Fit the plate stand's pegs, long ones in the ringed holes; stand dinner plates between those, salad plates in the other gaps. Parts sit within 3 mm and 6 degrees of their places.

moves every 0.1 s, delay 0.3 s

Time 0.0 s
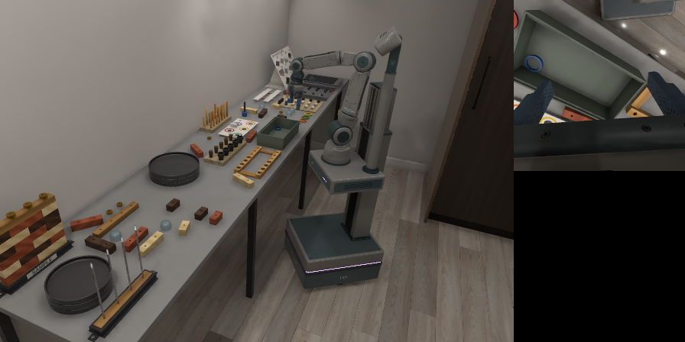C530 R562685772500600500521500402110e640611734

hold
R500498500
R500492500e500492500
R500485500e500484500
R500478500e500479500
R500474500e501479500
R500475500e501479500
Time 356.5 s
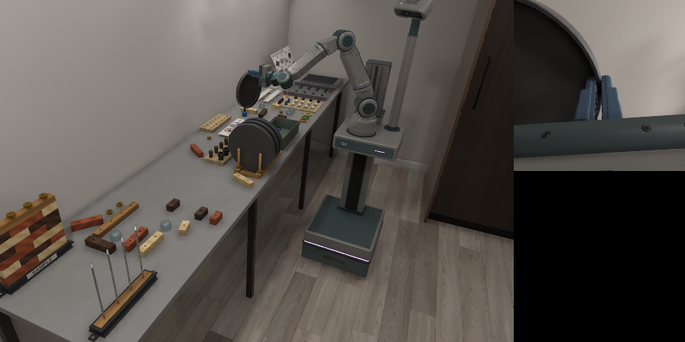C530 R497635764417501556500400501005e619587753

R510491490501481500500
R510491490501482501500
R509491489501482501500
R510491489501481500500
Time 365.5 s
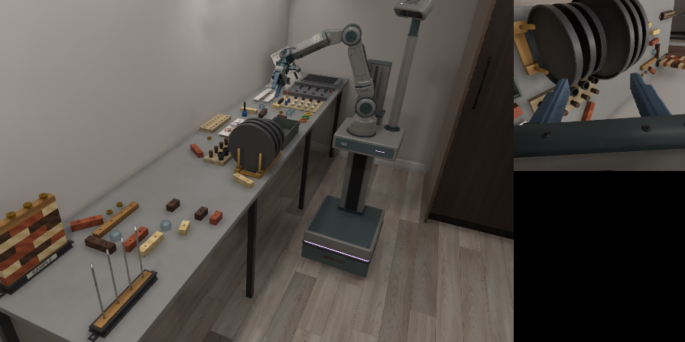C530 R532657745472566430472425441070e626584763

hold
hold
hold
hold
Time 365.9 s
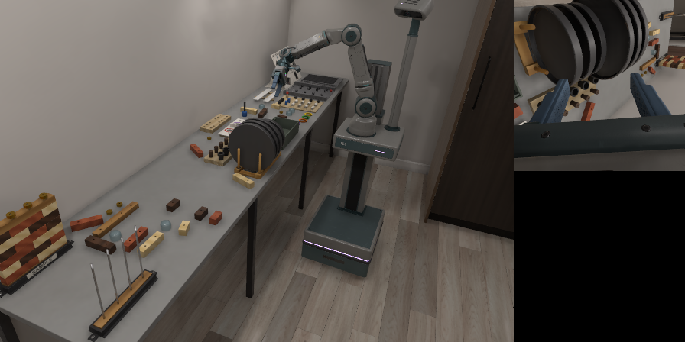C530 R531657744472566430472425441070e626584763

hold
hold
hold
hold
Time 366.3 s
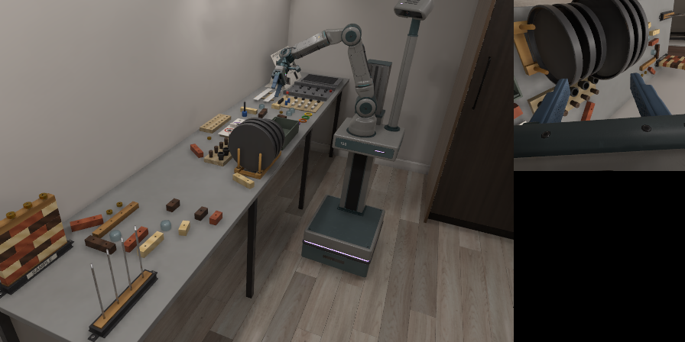C530 R531657744472566430472425441070e626584763

done
